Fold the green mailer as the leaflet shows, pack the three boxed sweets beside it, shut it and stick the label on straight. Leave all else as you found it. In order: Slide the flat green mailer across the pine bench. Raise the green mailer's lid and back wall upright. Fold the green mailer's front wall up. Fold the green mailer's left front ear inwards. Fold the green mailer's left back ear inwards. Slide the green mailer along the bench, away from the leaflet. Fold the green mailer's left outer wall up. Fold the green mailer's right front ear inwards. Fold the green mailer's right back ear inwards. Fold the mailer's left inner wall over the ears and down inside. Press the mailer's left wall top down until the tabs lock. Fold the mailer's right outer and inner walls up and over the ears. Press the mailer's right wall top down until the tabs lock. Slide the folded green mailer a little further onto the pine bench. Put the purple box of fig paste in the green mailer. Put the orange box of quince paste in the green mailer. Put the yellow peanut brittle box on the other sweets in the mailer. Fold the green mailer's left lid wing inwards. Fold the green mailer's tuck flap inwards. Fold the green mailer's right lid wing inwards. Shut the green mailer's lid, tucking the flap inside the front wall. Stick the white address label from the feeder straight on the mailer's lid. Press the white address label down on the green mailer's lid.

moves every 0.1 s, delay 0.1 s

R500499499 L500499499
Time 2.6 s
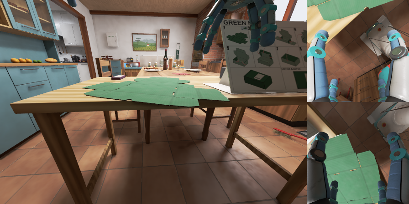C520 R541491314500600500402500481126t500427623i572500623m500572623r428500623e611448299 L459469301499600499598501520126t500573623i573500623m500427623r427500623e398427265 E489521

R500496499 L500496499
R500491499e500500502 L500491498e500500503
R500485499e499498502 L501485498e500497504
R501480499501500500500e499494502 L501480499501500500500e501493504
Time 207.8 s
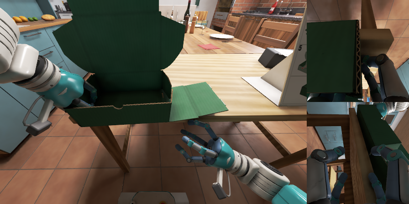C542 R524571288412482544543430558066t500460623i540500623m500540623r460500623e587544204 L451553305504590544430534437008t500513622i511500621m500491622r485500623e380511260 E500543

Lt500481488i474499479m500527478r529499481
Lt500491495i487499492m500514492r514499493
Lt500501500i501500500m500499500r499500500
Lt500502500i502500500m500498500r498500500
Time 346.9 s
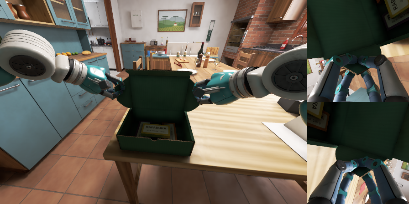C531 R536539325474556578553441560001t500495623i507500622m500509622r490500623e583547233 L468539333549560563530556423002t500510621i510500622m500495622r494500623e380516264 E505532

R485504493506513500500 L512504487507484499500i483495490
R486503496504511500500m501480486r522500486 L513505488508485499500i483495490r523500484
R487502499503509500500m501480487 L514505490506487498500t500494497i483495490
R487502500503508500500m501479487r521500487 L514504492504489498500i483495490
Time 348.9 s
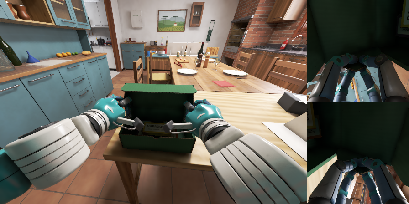C531 R529547316499522598566426517003t500494623i507500622m500511622r492500623e566552205 L475547321521521595561574470005t500512622i510500622m500493622r495500623e401544238 E505532

R495510492507495495500t502518488i479500485m504478486 L501514491508505502500i485496491m499525481
R498511492506493493500t502518488m504478486 L499515491506506505500i485496491m499525481
R499510493504493493500t502518488m504478486 L498514492504506506500i485496491m499525481
R499508495502494494500t502518488m504478486r516500490 L498512494502505505500i485496491m499525481
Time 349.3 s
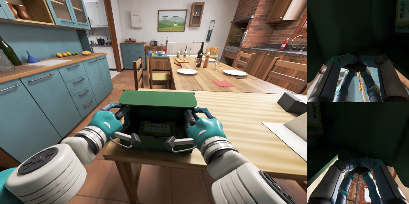C531 R530551313496511599561421512003t500494624i506500622m500511622r492500623e566551197 L474551318525511596557579477005t500512622i510500622m500493622r495500623e399545231 E505532

R498505497t502518488m504478486 Li485496491m499525481e493497501
R498503499t502518488m505478486r515499491 Lt500491495i486496491m499525481
Rt502518488m505478486r515499491 L499506498499501502500i486496492m499525481
Rt502519487m505478486r514499491 Li486496492m499525481
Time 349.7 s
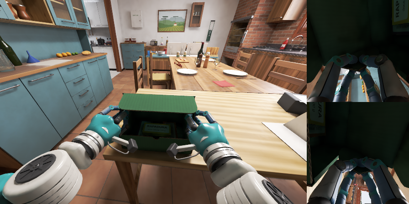C531 R530552312493510599559420512004t500493624i507500622m500511622r492500623e568551195 L474552317527509596555580477005t500512622i510500622m500493622r495500623e396544231 E505532

Rt502519487i479500484m505478486 Li486496492m499525481
Rt501514492i484500490m502484491r510499495 Li486496492m499525481
Rt500504498i495500498m501495498r503500499 L500505499i486496492m499525481
Rt500499500i501500500m500501500r499500500 Li486496492m499525481
Rt500498500i502500500m500502500r498500500 Li486497492m499525481
Rt500497499i503500499m500504500r497500499 Li486497492m499525481
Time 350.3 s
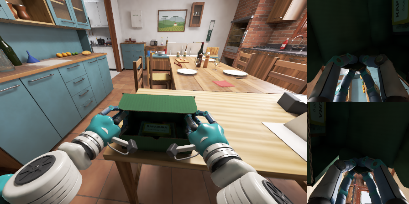C531 R530553312493510599558420512006t500492624i508500623m500511622r490500624e568551196 L474552317527508596555581477005t500512622i510500622m500493622r495500623e396544231 E505532

Rt500495499i504500499m500505500r496500499 Li486497492m499525481
R499500501500499499500t500484499i513500501m500515501r486500500 Lt500490494i486497492m499525481
Rt500482499i514500501m500520501r483500500 Li486497492m499525481
Rt500489499i512500501m500520500r489500500 Li486497492m499525481
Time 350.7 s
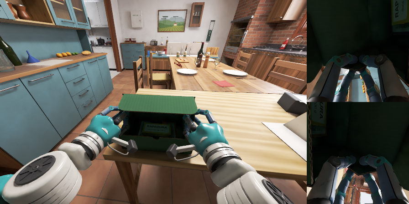C531 R529553312492510599557419513025t500482623i515500622m500520623r483500623e569551196 L474552317528509596555581477005t500512622i510500622m500493622r495500623e396544231 E505532

Rt500497500m500506500r495500500 Li487497492m498525481
Rm500496500 Li487497492m498525481
Rm500492500 Li487497492m498525481
Li487497492m498525481
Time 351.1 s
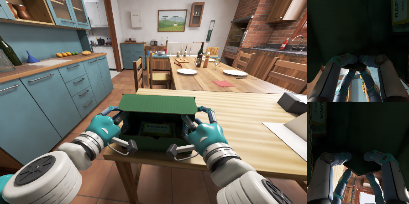C531 R529553312492510599557419513041t500475623i524500623m500529623r475500623e569551196 L474552317528509596555581477005t500512622i510500622m500493622r495500623e396544231 E505532

Rm500497500 Li487497493m498525481
Li487497493m498525481
Li487498493m498525481
Li487498493m498525481
R501500500 Li487498493m498525481
R501500501 Li487498493m498525481
Li487498493m498525481
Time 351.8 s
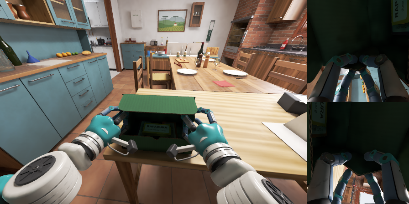C531 R529553312492510599557419513037t500475623i524500623m500525623r475500623e569551196 L474552317528509596555581477005t500512622i510500622m500493622r495500623e396544231 E505532

Lt499489494i487498493m498525481
Lt499489494i487498493m498525481
Lt499489494i487498493m498525481
R500496499 L500504500i488498493m498525481
R500492497 Li488498493m498525481
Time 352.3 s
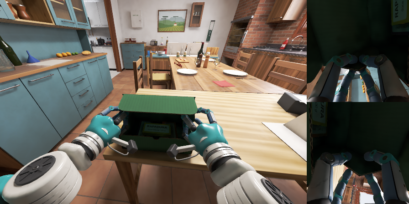C531 R529553312492510599557419513037t500475623i524500623m500525623r475500623e569551196 L474552317528509596555581477005t500512622i510500622m500493622r495500623e396544231 E505532

R499491491 Lt499489493i488498493m498525481
R498494484e502498487 Lt499489493i488498493m498525481
R498497479e501497481 Lt499489493i488498493m498525481
R498498476e498495476 Lt499489493i488499493m498525481
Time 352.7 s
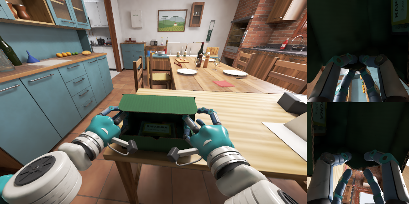C531 R529550307492510599557419513037t500475623i524500623m500525623r475500623e570550193 L474552317528509596555581477005t500512622i510500622m500493622r495500623e396544231 E505532

R498499476e498493475 Lt499489493i488499493m498525481
R500499479e499493478 Lt499489493i488499493m497525481
R512498485e509495483 Lt499489493i488499493m497525481
R530496492e525496489 Lt499489493i488499493m497525481
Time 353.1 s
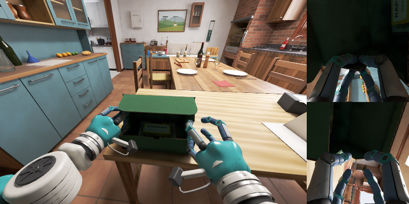C531 R529550297492510599557419513036t500475623i524500623m500525623r475500623e570548183 L474553317528509596555581477005t500512622i510500622m500493622r495500623e396544231 E505532

R542495496e535495493 Lt499489493i488499493m497525481
R544494497e537493494 Lt499489493i488499493m497524481
R532495498e527493495 Lt499489493i488499493m497525481
R514497499e511496498 Lt499489493i489499494m497525482
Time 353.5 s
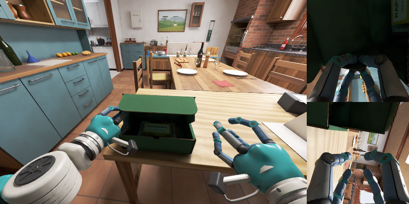C531 R546548295492510599557419513036t500475623i524500623m500525623r475500623e583545179 L474552317528509596555581477005t500512622i510500622m500493622r495500623e396544231 E505532

Re501499499 Lt499489493i489499494m497525482
Lt499489493i489499494m497524482
Lt499489493i489499494m497525482
Lt499489493i489499494m497525482
Lt499489493i489499494m497524482
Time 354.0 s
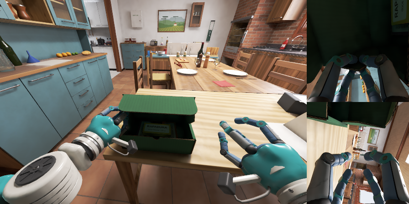C531 R548548295492510599557419513036t500475623i524500623m500525623r475500623e586544179 L474553317528509596555581477005t500512622i510500622m500493622r495500623e396544231 E505532

R500500500 Lt499489493m497524482
Lt499489493m497524482
Lt499489493m497524482
Lt499488493m497524482
Lt499488493m497524482
R502500502499499499500t500495500i506500500m500505500r495500500 Lt499488493m497524482
R512502508497496494500t500487500i514500500m500514500r487500500 Lt499488493m497524482
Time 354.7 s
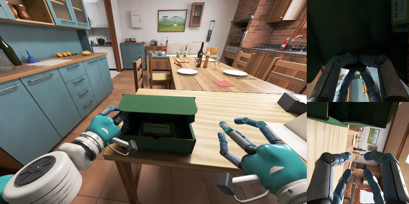C531 R548549295492510599557419513036t500475623i524500623m500525623r475500623e586544179 L474553317528509596555581477005t500512622i510500622m500493622r495500623e396544231 E505532

R521502515494492489500t500479500i522500500m500521500r479500500 Lt499488493m497524482
R523500518491491488500t500475500i526500500m500526500r474500500 Lt499488493m497524482
R519497519489491489500t500476500i528500500m500528500r472500500 Lt499488493m497524482
R514494519488491489500t500478500i524500500m500525500r475500500 Lt499488493i490500495m497524482
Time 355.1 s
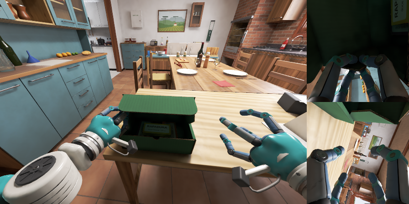C531 R555550301484520597544414525075t500455624i544500624m500543623r457500623e606541191 L474553317528509596555581477005t500512622i510500622m500493622r495500623e396544231 E505532

R510491518486491490500 Lt499488493m496524482
R506488518485492492500t500491499r492500499 Lt499488493m496524482
R502487517485492492500 Lt499488493m496524482
R498486516485492493500e521463553 Lt499488493m496524482
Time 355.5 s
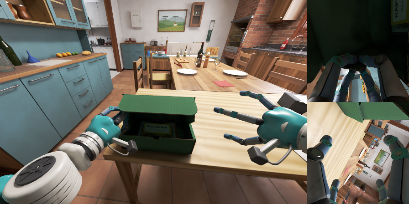C531 R560546310476544587524416549121t500433623i567500624m500568624r433500623e629523220 L474553316528509596555581477005t500512622i510500622m500493622r495500623e396544231 E505532

R495485515484493494500t500500499 Lt499488493m496524482
R491485514484493494500t500501500 Lt499488493m496524482
R488485513484492494500 Lt499488493m496524482
R486484512484492494500 Lt499488492m496524482
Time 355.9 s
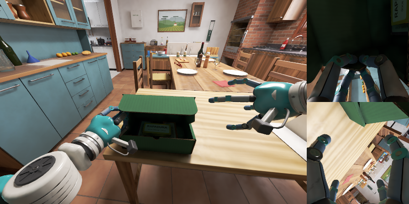C531 R558541315474563573511426567122t500432623i567500624m500568624r432500623e632512237 L474552316528509596555581477005t500512622i510500622m500493622r495500623e396544231 E505532

R484485511484492494500 Lt499488492m496524482
R481486510484492495500 Lt499488492m496524482
R478487509484492495500 Lt499488493m496524482
R476488508484491495500 Lt499488493m496524482
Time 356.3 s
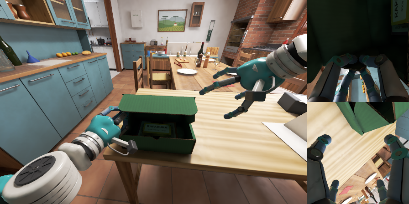C531 R551536320473580553496444583122t500433623i567500624m500568624r432500623e627502255 L474552316528509596555581477005t500512622i510500622m500493622r495500623e396544231 E505532

R475489507485491495500 Lt499488492m496524482
R473490505485491495500 Lt499488492i490501495m496524482
R472491504485490495500 Lt499488492i490501495m496524482
R470493503486489495500 Lt499488492i490501495m496524482
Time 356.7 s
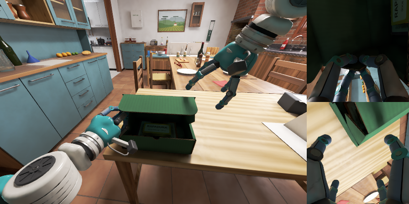C531 R538531323475593526478468592122t500433623i567500624m500568624r432500623e611494275 L474552316528509596555581477005t500512622i510500622m500493622r495500623e396544231 E505532

R468495502487489495500 Lt499488492i491501495m496524482
R467496501487489495500 Lt499488492i491501495m496524482
R467498500487489495500 Lt499488492i491501495m496524482
R466500498487489495500 Lt499488492i491501495m496524482
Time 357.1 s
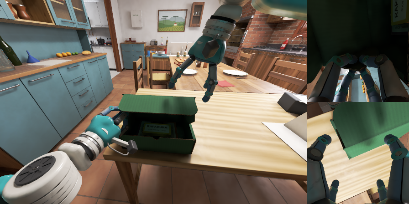C531 R526530323479598505463487592122t500433623i567500624m500568624r432500623e598491283 L474552316528509596555581477005t500512622i510500622m500493622r495500623e396544230 E505532

R464501497487488495500 Lt499488492i491501495m496524482
R463503497488488496500 Lt499488492i491501495m496524482
R463505497489488496500 Lt499488492i491501495m496524482
R463506495489487496500 Lt499488492i491501495m496524482
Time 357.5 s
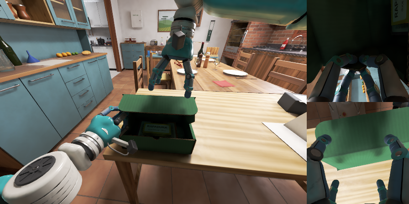C531 R511531322488598483447508584122t500433623i567500624m500568624r432500623e576487289 L474552316528509596555580477005t500512622i510500622m500493622r495500623e396544230 E505532

R466508494490488496500 Lt499488493i491501496m496524483
R479512493494493497500 Lt499488493i491501496m496524483
R494516494 Lt499488493i491501496m496524483
R501515495 Lt499487492i491501495m496524482
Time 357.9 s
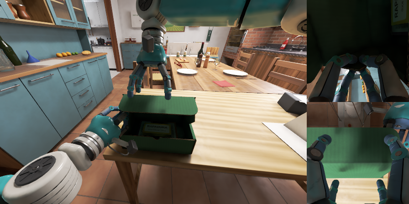C531 R498536318498594467435524572122t500433623i567500624m500568624r432500623e553486288 L474552316528509596555580477005t500512622i510500623m500493622r495500623e397544231 E505532

R501510496 Lt499487492i491501495m495524482
R500504498 Lt499487492i491501495m495524482
Lt499487492i491501495m495524482
R500499500 Lt499487492i492502496m495524483
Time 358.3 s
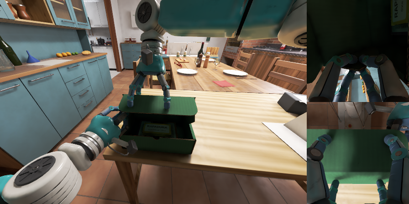C531 R498540317498595468435523572122t500433623i567500624m500568624r432500623e554488288 L474553316528509596555580477005t500512622i510500622m500493622r495500623e396544231 E505532

Lt499487492i492502496m495524483
Lt499491495i494501497m498517489r516500490
Lt500497498i498500499m499505497r505500497
Lt500501500i501500500m500499500r499500500
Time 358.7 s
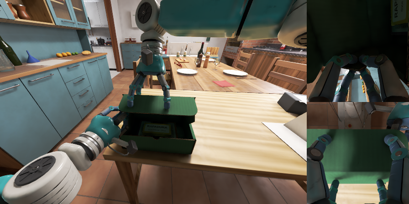C531 R498540317498595468435523572122t500433623i567500624m500568624r432500623e554488288 L474553316528509596555581477006t500512622i511500622m500493622r495500623e396544231 E505532

Lt500502500i502500500m500498500r498500500
Lt500504500i503500500m500497500r497500500
Lt500505500i505500500m500495500r495500499
Lt500514500i511500500m500484500r481500499
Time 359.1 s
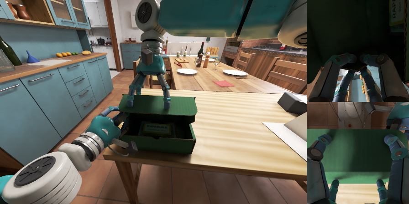C531 R498540317498595468435523572122t500433623i567500624m500568624r432500623e554488288 L474553316528510595554581476011t500515622i512500623m500490622r492500623e396544231 E505532

Rt500499500 Lt500514501i511500501r483500500
Lt500507501m500489501r487500501
Lt500499501
Li502500500
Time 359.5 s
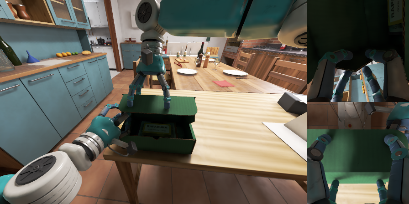C531 R498540317498595468435523572123t500432623i567500624m500568624r432500623e554488287 L474554316528510595553581476038t500528623i523500623m500477623r477500623e396544231 E505532

hold
Ri500500499
hold
hold
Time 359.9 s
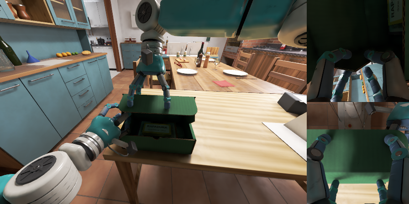C531 R498540317498595468435523572123t500432623i567500623m500568624r432500623e554488287 L474554316528510595553581476036t500525624i525500623m500475623r475500623e396544231 E505532

Rt500501500 L501494497
L502489494
L501491488
L499495482
